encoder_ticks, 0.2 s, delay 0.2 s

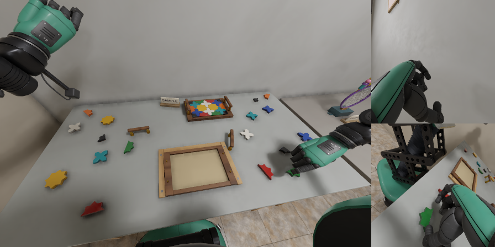R joints -41 60 50 108 107 -102 -103, 256 -447 36, 1 0 -100, -20 98 0, 34, tips 15 13 110, 15 81 110, 6 44 74, -10 40 66, -21 39 60. L joints 57 66 -41 116 -24 -26 25, 637 255 386, 94 32 9, -25 85 -46, 34, tips 15 -13 110, 15 -81 110, 6 -43 74, -10 -40 66, -21 -39 60. Torso joints 225. Base. Head -9 39. Camera 147 -14 455, 67 -12 -74, -16 -99 2
1577,2728,2623,3275,3268,884,878,34,15,13,110,15,81,110,6,44,74,-10,40,66,-21,39,60,2701,2795,1581,3372,1781,1758,2330,34,15,-13,110,15,-81,110,6,-43,74,-10,-40,66,-21,-39,60,225,0,0,2048,1945,2492

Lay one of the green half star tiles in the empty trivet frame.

1577,2728,2622,3274,3268,884,878,34,15,13,109,15,81,110,6,43,74,-10,40,67,-21,39,60,2624,2939,1623,3476,2166,1557,2526,34,15,-13,109,15,-81,110,6,-43,74,-10,-40,66,-21,-39,60,225,0,0,2048,1945,2493
